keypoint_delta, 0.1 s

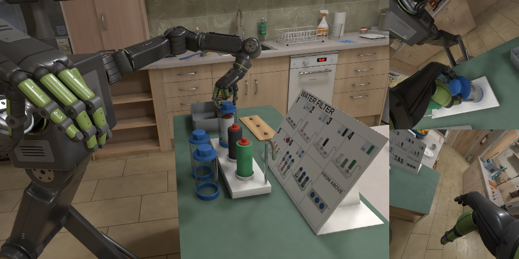R -178 133 308, 0 100 0, 98 0 -19, 96, tips 15 -12 123, 21 106 124, 4 106 125, -13 107 122, -28 104 102. L 91 381 1034, 2 100 -1, 95 -1 32, 46, tips 14 -15 124, 24 -76 125, 5 -76 126, -10 -43 56, -22 -42 51. Base. Camera 595, -4 42 91, 100 9 0

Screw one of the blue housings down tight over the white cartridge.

R500500501500500499500500499 L500500500503500528499500473t501506500i500493500m501491499r500501504l501502505
